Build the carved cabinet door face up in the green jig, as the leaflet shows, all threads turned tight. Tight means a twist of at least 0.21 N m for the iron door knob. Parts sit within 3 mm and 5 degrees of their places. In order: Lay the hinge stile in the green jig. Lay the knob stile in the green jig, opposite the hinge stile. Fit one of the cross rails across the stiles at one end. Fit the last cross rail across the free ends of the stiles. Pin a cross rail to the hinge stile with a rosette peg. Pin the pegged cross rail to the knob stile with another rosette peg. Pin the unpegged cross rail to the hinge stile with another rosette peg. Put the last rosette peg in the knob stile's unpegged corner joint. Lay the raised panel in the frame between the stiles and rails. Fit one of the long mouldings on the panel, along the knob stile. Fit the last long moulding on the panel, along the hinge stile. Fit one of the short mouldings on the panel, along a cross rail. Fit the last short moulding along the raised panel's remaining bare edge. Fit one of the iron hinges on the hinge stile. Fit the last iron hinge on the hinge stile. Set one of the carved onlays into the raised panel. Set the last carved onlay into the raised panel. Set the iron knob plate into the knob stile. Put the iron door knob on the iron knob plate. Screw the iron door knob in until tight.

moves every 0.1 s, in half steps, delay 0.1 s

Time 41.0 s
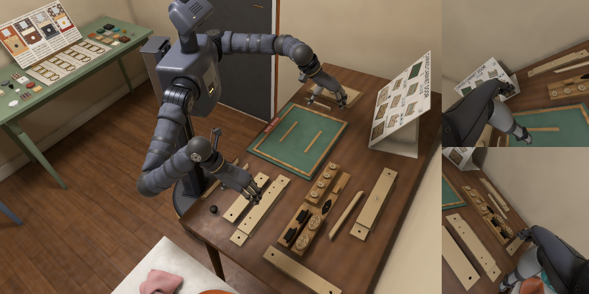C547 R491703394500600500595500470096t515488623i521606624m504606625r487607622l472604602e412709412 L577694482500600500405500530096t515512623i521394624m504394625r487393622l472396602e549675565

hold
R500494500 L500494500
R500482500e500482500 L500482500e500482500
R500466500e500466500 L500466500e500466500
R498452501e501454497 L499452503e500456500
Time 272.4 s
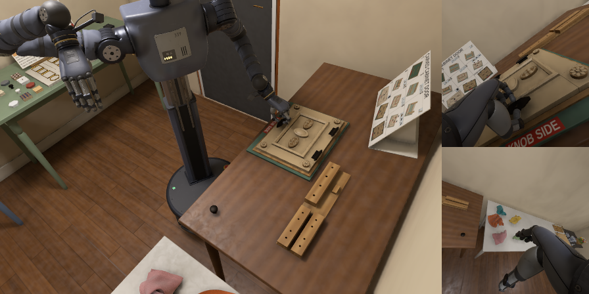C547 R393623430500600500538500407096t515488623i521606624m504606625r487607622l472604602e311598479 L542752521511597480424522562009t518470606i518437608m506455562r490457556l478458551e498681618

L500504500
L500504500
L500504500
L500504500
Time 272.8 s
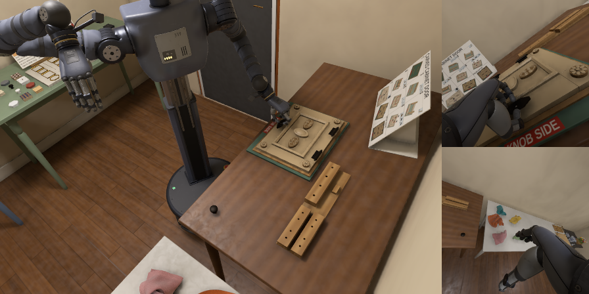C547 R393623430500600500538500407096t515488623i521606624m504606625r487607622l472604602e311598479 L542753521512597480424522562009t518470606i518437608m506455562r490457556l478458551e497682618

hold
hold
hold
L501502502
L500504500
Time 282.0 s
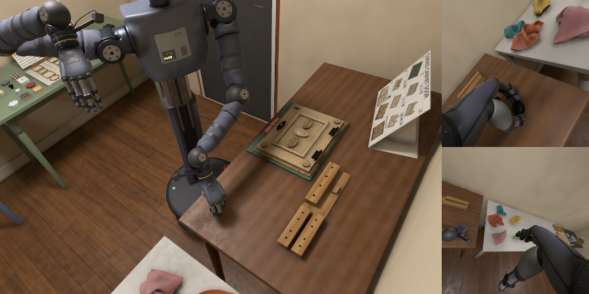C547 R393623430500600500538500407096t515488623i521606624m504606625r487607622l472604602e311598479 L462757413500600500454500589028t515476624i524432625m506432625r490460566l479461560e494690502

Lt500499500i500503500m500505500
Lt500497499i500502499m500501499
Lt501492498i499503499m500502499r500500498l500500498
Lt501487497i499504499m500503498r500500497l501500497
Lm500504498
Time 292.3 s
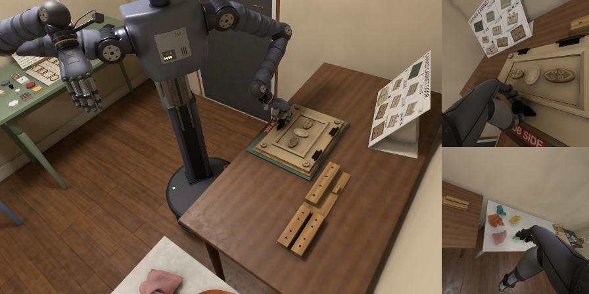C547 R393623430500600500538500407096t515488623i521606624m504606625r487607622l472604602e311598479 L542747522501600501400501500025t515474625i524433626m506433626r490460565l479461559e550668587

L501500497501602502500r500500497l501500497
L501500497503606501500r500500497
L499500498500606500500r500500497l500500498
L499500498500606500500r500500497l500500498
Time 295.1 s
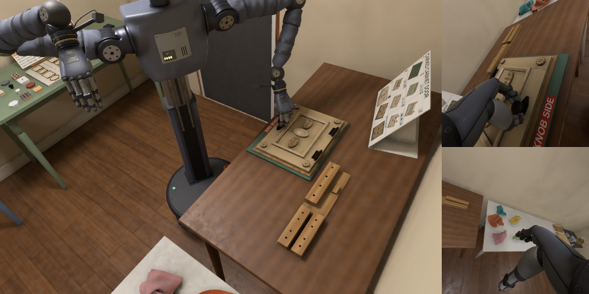C547 R393623430500600500538500407096t515488623i521606624m504606625r487607622l472604602e311598479 L541747522501600501485500599025t516474624i524434626m506433625r490460559l479460553e561634585

Lt499487497l500499498
hold
Lr500499499
hold
L502500499500492500500t499493498i500502499m500503499
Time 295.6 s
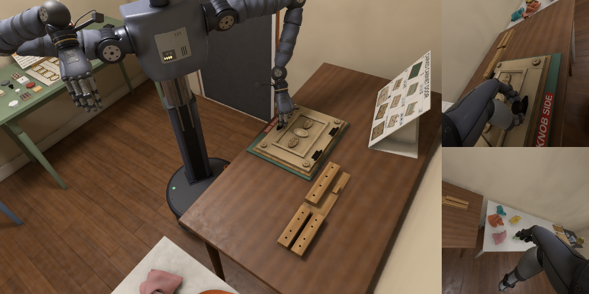C547 R393623430500600500538500407096t515488623i521606624m504606625r487607622l472604602e311598479 L541747522501600500486500599025t515474625i524434626m507434625r490459557l478459552e561634585

L502500499500478500500t500499500i500499500m500499500r500501501
L502500499500452500500t500501500i500498500m500498500
L500500500500422500500t501502500i500497500m500497500
L498500501499402498500t501503500i500496500m500496500
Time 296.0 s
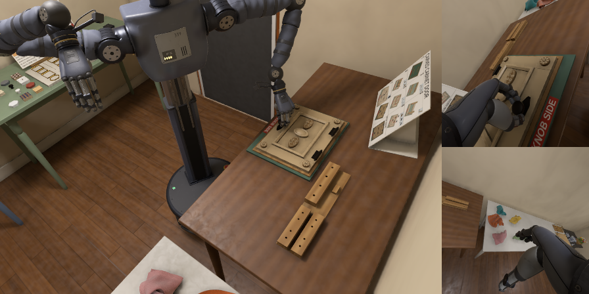C547 R393623430500600500538500407096t515488623i521606624m504606625r487607622l472604602e311598479 L542747521501600500454500589030t515477625i524432625m507432626r490460558l478459552e560638587

L498500501499396498500
L499502503500394500500e473598502
L498502501500394500500i500499500r500500502l500501503
L496500500499394498500t500493500i500506500m500506500r500500509l501502508
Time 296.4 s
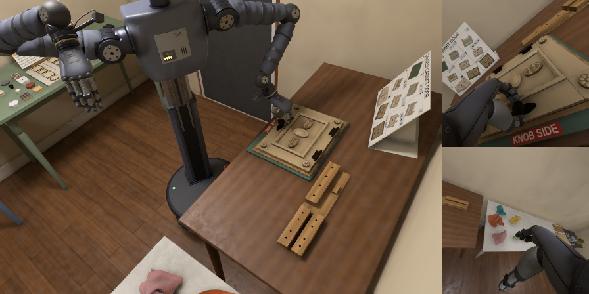C547 R393623430500600500538500407096t515488623i521606624m504606625r487607622l472604602e311598479 L542748522501600500405501532035t515479625i524429626m507429626r490460558l478459552e555657588

L496500501499394498500i500506500r500500508
L496500501500424500500t499493500i500506500m500506500
L498500501502480499500t500497499i500501499m500501499
L499502498502534499500t502493498i499504499m499503498r500500499e519468503
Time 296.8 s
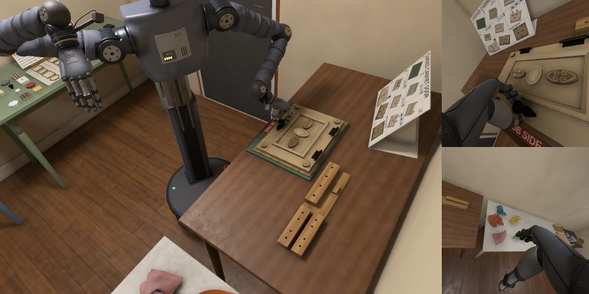C547 R393623430500600500538500407096t515488623i521606624m504606625r487607622l472604602e311598479 L542747522501600501401501483026t514474625i524433626m507433626r490460566l479461559e548672586

L502502499500576500500t503488497i499506498m499506498r500500497l500500497
L502500499501598502500t502486497i499508498m500506498
L500498500503606501500r500500497
L499500498500606500500t500487496r500500497l501499498
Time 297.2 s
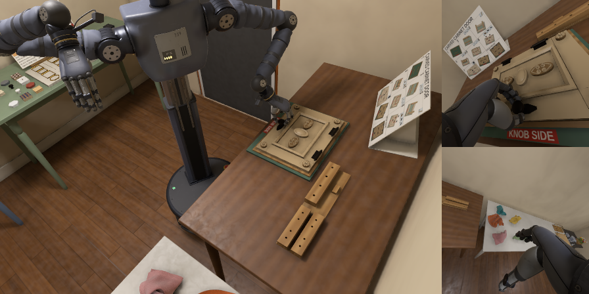C547 R393623430500600500538500407096t515488623i521606624m504606625r487607622l472604602e311598479 L542748522501600501411501545025t516474625i524434625m506434625r490460563l479461557e556654588

L499500498501606502500l501499498
L499498498501608502500r500500497l501499498
L499498496501608502500l500500498
L497498499501574502500t500493499i499503500m500502500r500500499l500500499
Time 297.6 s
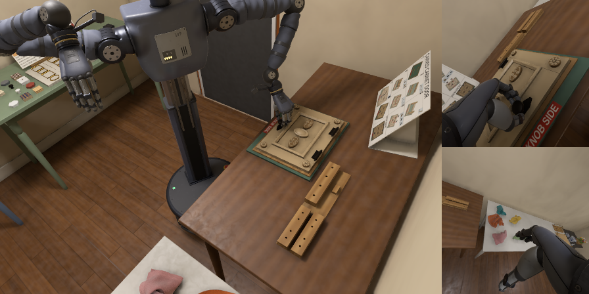C547 R393623430500600500538500407096t515488623i521606624m504606625r487607622l472604602e311598479 L542748522502600501469500595025t515474624i524434625m506434625r490460560l479460554e560636586

L498498501501518502500t500499500i500499500m500499500r500500501l500500501
L497500499498464501500t500501500i500498500m500498500
L497500499498424501500t500502500i500497500m500497500
L500500500498400501500t501502500i500497500m500497500
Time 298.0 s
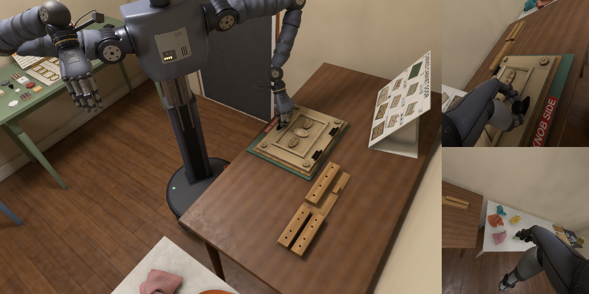C547 R393623430500600500538500407096t515488623i521606624m504606625r487607622l472604602e311598479 L542748521501600500455500589029t515477624i524432625m506432625r490460561l479460555e560638587

L501500502499392498500
L499500503499392498500
L499500503500392500500i500499500m500499500r500500501l500500501e464606497
L498502501500392500500t500494500i499505500m500505500r500500505l500501505
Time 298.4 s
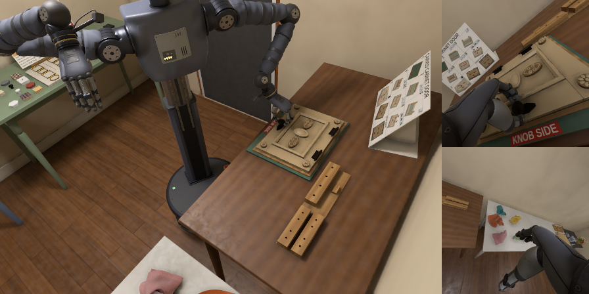C547 R393623430500600500538500407096t515488623i521606624m504606625r487607622l472604602e311598479 L542747522501600500405501532032t515478625i524430625m506430625r490460561l479460555e554657588

L498502501502394499500m500505500
L496500501502424499500t500494500i500505500m500505500
L498500501502478499500t500497499i500501499m500501499
L501502502502534499500t501493498i499503499m500504498r500500499l500500499e520466503
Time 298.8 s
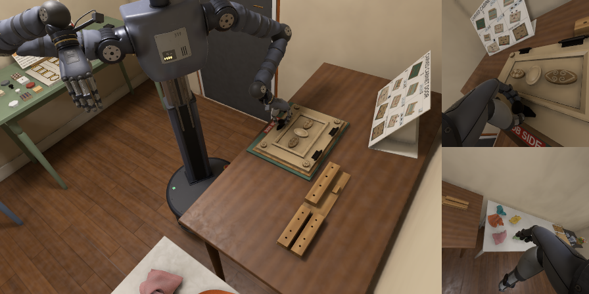C547 R393623430500600500538500407096t515488623i521606624m504606625r487607622l472604602e311598479 L542747521501600500401501483027t515475625i524433626m507433626r490460566l479461560e548672586

L501500502502576499500t502489497i499505499m499506498r500500497l500500497
L500500500501598502500t501487497i499506499l501500497
L500500500501606502500t500487497r500500497
L500498500501606502500i499506498r500500497l501499498
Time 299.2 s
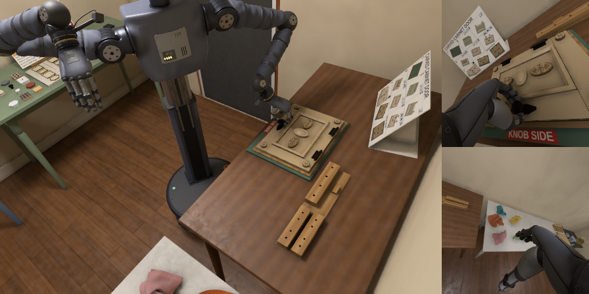C547 R393623430500600500538500407096t515488623i521606624m504606625r487607622l472604602e311598479 L542748522501600501411501545025t516474624i524434625m506434625r490460563l479461557e556654588

L500500500502606499500t499487497l500500498
L502500499500606500500r500500497l500500498
L501498497501608502500r500500497l500500498
L500498500501576502500t500493498i500503499m500502499r500500499l500500499
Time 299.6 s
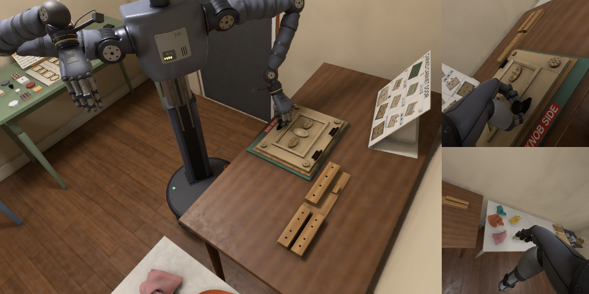C547 R393623430500600500538500407096t515488623i521606624m504606625r487607622l472604602e311598479 L541748522501600501468500595025t516474624i523434625m505434625r491460559l479460554e560636586

L500500500500520500500t501500500i500500501m500501500r500500502l500500501
L502500499498464501500t500502500i500499500m500499500r500500502
L500500500498424501500t500503500i500497500m500497500
L500500500500402500500m500496500
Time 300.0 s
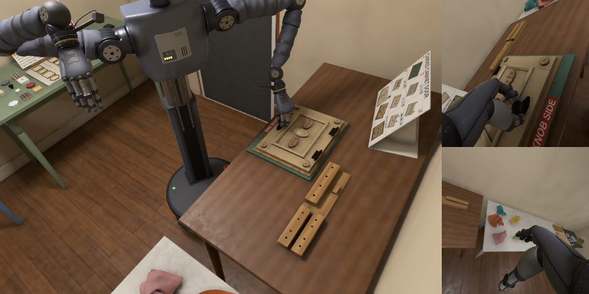C547 R393623430500600500538500407096t515488623i521606624m504606625r487607622l472604602e311598479 L542748522501600500455500589029t516477625i524432625m505433625r491460561l479460555e560638586

L500500500500394500500m500497500
L498500501500392500500i500499500m500498500r500500501l500500501
L498500501499394498500i500499500r500500502l500500502
L498500501499394498500t499494500i500505500m501505500r499500505l500501504e458610486
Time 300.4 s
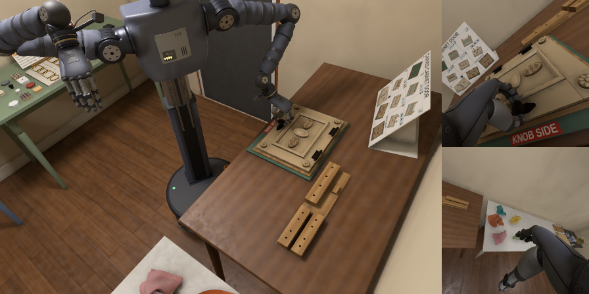C547 R393623430500600500538500407096t515488623i521606624m504606625r487607622l472604602e311598479 L542747522501600500405501532032t516477624i524430625m505429625r491460562l478460556e554658588

L498502501500392500500t499495500i500505500m501505500
L498500501502424499500t499495500m501505500
L498500501502480499500t500498500i500501500m500501500
L500502500502534499500t501494498i499503499m500503498l501500499
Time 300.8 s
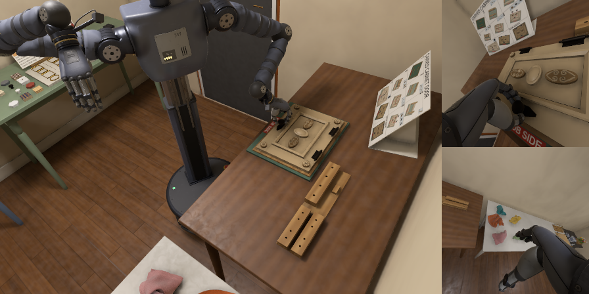C547 R393623430500600500538500407096t515488623i521606624m504606625r487607622l472604602e311598479 L542747522501600500401501483027t514475625i524433626m507433626r490460566l478461559e548672585

L502502499502576499500t502489497i499506498m499505497r500500497l501499497
L502500499500598500500t502487497i499507498m500506498
L500500500501606502500i499506499m500505499
L499500498501606502500m500504499r500500497l501500498
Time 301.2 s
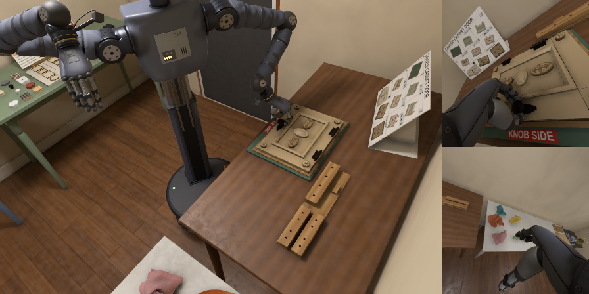C547 R393623430500600500538500407096t515488623i521606624m504606625r487607622l472604602e311598479 L542748522501600501411501546025t516474624i524433625m506434625r490460563l479460557e556654588

L499498498501606502500t500488497l500500498
L499498498501606502500r500500497l500500498
L499500496500606500500r500499497l500500498
L499500498500576500500t500494498i500503499m500502499r500500499l501500499
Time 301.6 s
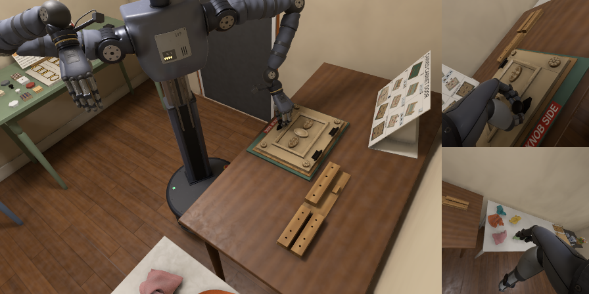C547 R393623430500600500538500407096t515488623i521606624m504606625r487607622l472604602e311598479 L542748522502600500469500595025t515474624i523434625m506434625r490460560l479460554e560636586

L500500500501520502500t500499500i500499500m500499500r500500501l500500501
L499500498499464503500t500501500i500498500m500498500
L499500498498422501500t500502500i500497500m500497500
L498500501500400500500t501502500i500496500m500496500r500500501
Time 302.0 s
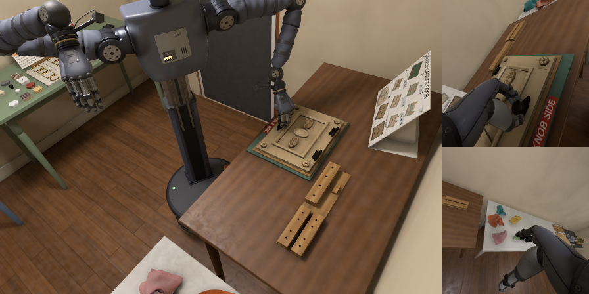C547 R393623430500600500538500407096t515488623i521606624m504606625r487607622l472604602e311598479 L542748521501600500455500589030t514477625i524432625m506432625r490460561l478460555e560638587

L499500503500392500500
L500500500499392498500e473598502
L498500501499392498500r500500502l501500502
L498500501500392500500t500494500i500505500m500504500r500500505l501501505
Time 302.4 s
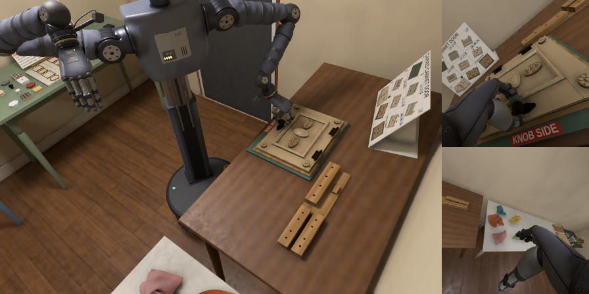C547 R393623430500600500538500407096t515488623i521606624m504606625r487607622l472604602e311598479 L542747521501600500405501532033t515478625i524429626m506429625r490460562l478460556e555657587

L499502503502392499500
L498500501502424499500i500506500m500504500
L498500501502480499500t500500499i500506500m500504501
L500502500502534499500t501496499i500503499m500502499
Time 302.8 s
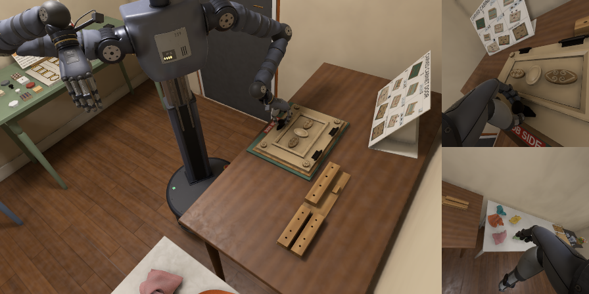C547 R393623430500600500538500407096t515488623i521606624m504606625r487607622l472604602e311598479 L542748522501600500401501483027t515475625i524433626m506433626r490460566l479461560e548672585

L500500500502576499500t501491498i499504499m500503499r500499498l500499498
L499500503501598502500t501485497i499505498m500504498r500500497l501500497
L499500503501604502500r500500497l501500497
L500500500500606500500t499486497i499506498m500505498r500500497l501500497
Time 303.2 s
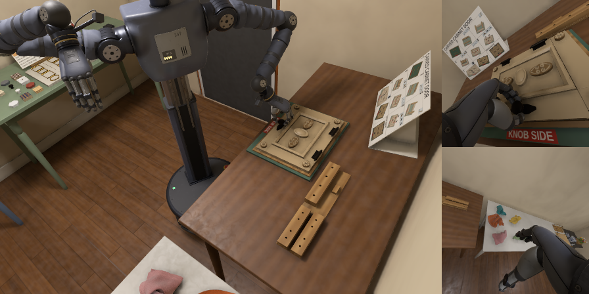C547 R393623430500600500538500407096t515488623i521606624m504606625r487607622l472604602e311598479 L542748522501600501411501545025t516473624i524434626m506433625r490460564l479461557e556654588

L502500499500606500500t499487497r500500497
L502498499501606502500r500500497l500500498
L501498497501606502500r500500497l500500498
L502500499500584500500
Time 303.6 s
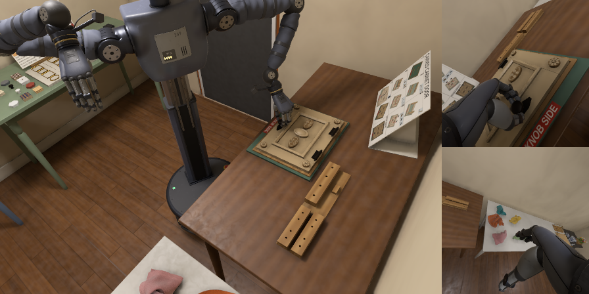C547 R393623430500600500538500407096t515488623i521606624m504606625r487607622l472604602e311598479 L541748522501600501468500595025t516474625i524434625m506434625r490460560l479461555e560636586

L503498501500542500500r500499497l500499498
hold
L502500499500500500500
Lt498488497r499499499l500499499
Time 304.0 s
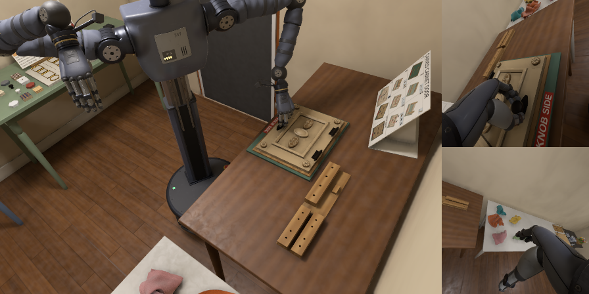C547 R393623430500600500538500407096t515488623i521606624m504606625r487607622l472604602e311598479 L541748522501600501487499599024t516473625i524434625m506433625r490459558l479460553e561634585

hold
hold
L502500499500486500500t499494498i500503499m500503499
L501500497500466500500t501500500i500499500m500500501r501500500
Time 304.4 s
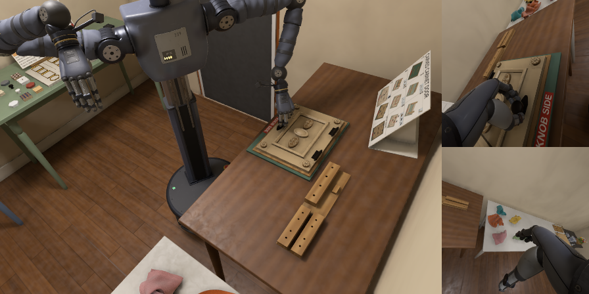C547 R393623430500600500538500407096t515488623i521606624m504606625r487607622l472604602e311598479 L541748522501600501483499598025t515474625i524434625m506433625r490459557l478459552e561634586

L502500499498436501500t501501500i500498500m500498500
L502500499497410499500t501502500i500497500m500497500
L498500501499398498500t501502500i500496500m500497500
L498500501500394500500m500498500e477590507
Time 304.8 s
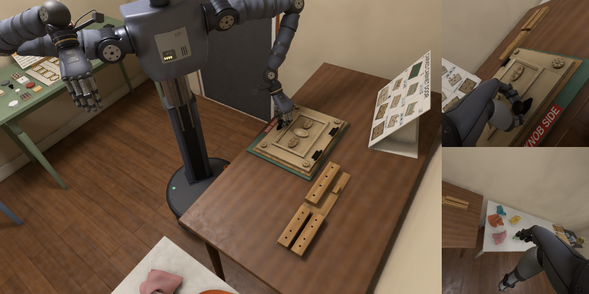C547 R393623430500600500538500407096t515488623i521606624m504606625r487607622l472604602e311598479 L542748522501600500431501572031t515477625i524431625m506430625r491459557l478459552e558645588

L498500501500394500500i500499500
L496500500500394500500t499494500i500504500m501504500r499501509l501502508
L496500500500394500500m501505500
L498502501500404500500t499494500i500505500m500505500l500501506e456596476
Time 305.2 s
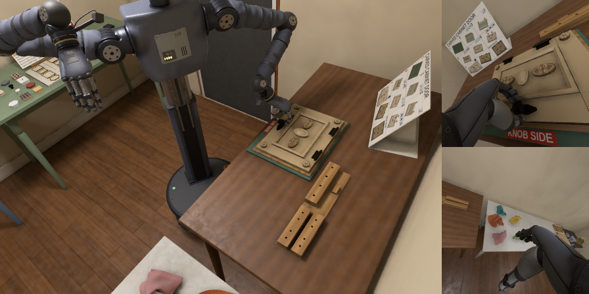C547 R393623430500600500538500407096t515488623i521606624m504606625r487607622l472604602e311598479 L542748522500600500400500503027t514475625i524432625m507432625r490460564l479461558e551666587

L500500500501452497500t501499499i500502500m500501500
L499500498502508499500t502493498i499502499m500502499
L499502498500558500500t503488497i499504499m500504498r500500497l500500498
L502500499500588500500t503485497i499505499m500506498l501500497
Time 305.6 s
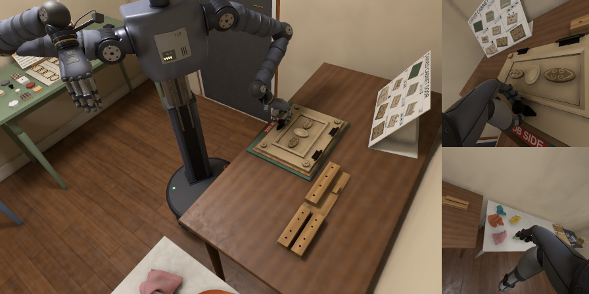C547 R393623430500600500538500407096t515488623i521606624m504606625r487607622l472604602e311598479 L542748522501600501400501500025t514474624i524433625m506434625r490460565l478461559e550667586

L502498499500602500500t502486497
L501500497500606500500i499506499r500500497l501499497
L500500496501608502500
L500500496501606502500t500487497r500500497l500500498
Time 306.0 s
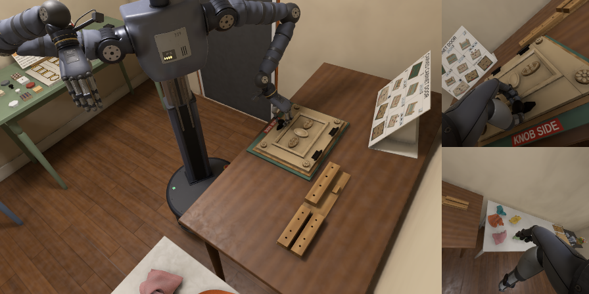C547 R393623430500600500538500407096t515488623i521606624m504606625r487607622l472604602e311598479 L542748522501600501428501569025t515473625i524433625m506434625r490460561l479460555e558646588

L499500496501606502500r500499497l500500498
L499500498501596502500t501490498i499504499m500504499r500500498
L500500500500548500500t501496500i500501500m500501500r500500501l500499500
L497500499500492500500t501501500i500499500m500499500l500500501
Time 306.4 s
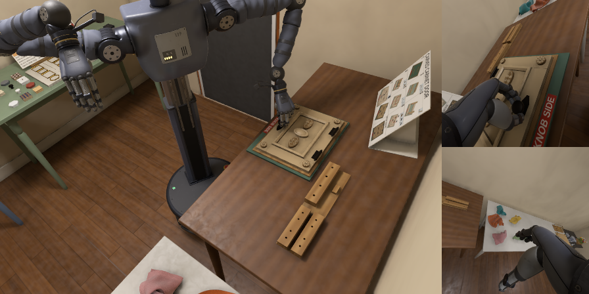C547 R393623430500600500538500407096t515488623i521606624m504606625r487607622l472604602e311598479 L542748522502600501481500598025t515474625i524433626m506434625r490460559l479460554e561634586

L497500499498440501500t500502500i500498500m500498500
L500500500498408501500t501503500i500496500m500496500
L500500500498396501500t501502500m500496500
L498502501500392500500
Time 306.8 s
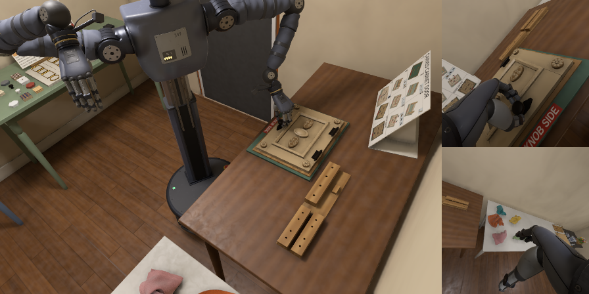C547 R393623430500600500538500407096t515488623i521606624m504606625r487607622l472604602e311598479 L542748521501600500432501573032t515478625i524430626m506430626r490460561l478460555e559644588

L499502503500392500500e468604500
L499500503500392500500t500492500i500505500m500505500r500500505l501501505
L498500501501392497500i500506500
L496502501502402499500t500495500i500506500m500506500e456598476
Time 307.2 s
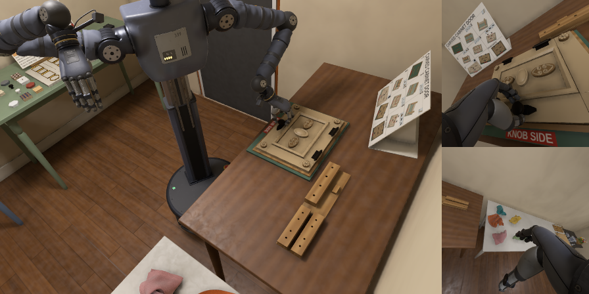C547 R393623430500600500538500407096t515488623i521606624m504606625r487607622l472604602e311598479 L542748522501600500400501504027t514475625i524433626m506433626r490460564l479461558e551666587

L498500501502450499500t501498499m500501500
L500500500502506499500t502492498i499504499m500503499
L500502500502556499500t502487496i499505498m500505497r500500498l500500498
L500500500500590500500t502483496i499507498m500507497r500500497
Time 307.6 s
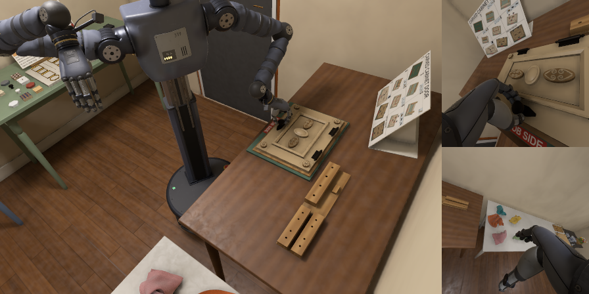C547 R393623430500600500538500407096t515488623i521606624m504606625r487607622l472604602e311598479 L542748522501600501400501500025t514474625i524434626m506434625r490460565l479461559e550667586

L500500500501604502500l501500497
L502500499503606501500t501485496r500500497l501499497
L502498499503606501500r500500497
L501498497501606502500l500500498
